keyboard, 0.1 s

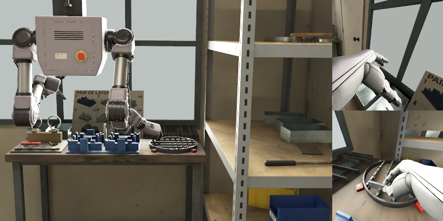R -57 538 2112, 8 83 56, 99 -11 1, 0, tips 14 41 124, 21 56 125, 5 55 125, -12 43 56, -28 40 51. L -626 333 2283, 23 61 76, 87 22 -44, 96, tips 15 12 123, 26 -105 124, 5 -106 125, -16 -106 122, -40 -102 103. Base. Camera 589, 0 18 98, 100 -1 0

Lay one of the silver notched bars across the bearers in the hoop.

R> a1 f2
